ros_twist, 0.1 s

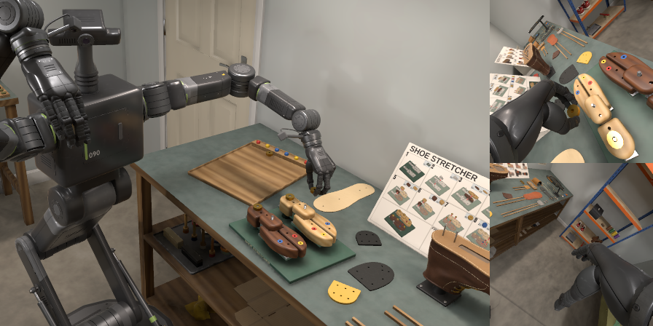R 422 -304 579, 0 0 -100, 100 0 0, 96, tips 15 -12 123, 21 106 124, 4 106 125, -13 107 122, -28 104 102. L 492 487 154, -1 1 -100, -95 30 1, 21, tips 14 -28 124, 24 -63 125, 6 -65 125, -10 -43 56, -22 -42 51. Base. Camera 1284 -775 1022, -58 67 -47, 73 68 6

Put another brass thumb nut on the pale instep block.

right_twist: {linear: {x: 0.000, y: 0.000, z: 0.000}, angular: {x: 0.00, y: 0.00, z: 0.00}}
right_gripper: {position: 0.096}
right_thumb: {thumb_x: 0.000, thumb_y: 0.000, thumb_z: 0.000}
right_index: {index_x: 0.000, index_y: 0.000, index_z: 0.000}
right_middle: {middle_x: 0.000, middle_y: 0.000, middle_z: 0.000}
right_ring: {ring_x: 0.000, ring_y: 0.000, ring_z: 0.000}
right_little: {little_x: 0.000, little_y: 0.000, little_z: 0.000}
left_twist: {linear: {x: -0.012, y: -0.090, z: -0.016}, angular: {x: 0.00, y: -0.03, z: 1.12}}
left_gripper: {position: 0.006}
left_thumb: {thumb_x: 0.000, thumb_y: 0.000, thumb_z: 0.000}
left_index: {index_x: 0.000, index_y: 0.000, index_z: 0.000}
left_middle: {middle_x: 0.000, middle_y: 0.000, middle_z: 0.000}
left_ring: {ring_x: 0.000, ring_y: 0.000, ring_z: 0.000}
left_little: {little_x: 0.000, little_y: 0.000, little_z: 0.000}
cmd_vel: {linear: {x: 0.000, y: 0.000}, angular: {z: 0.00}}
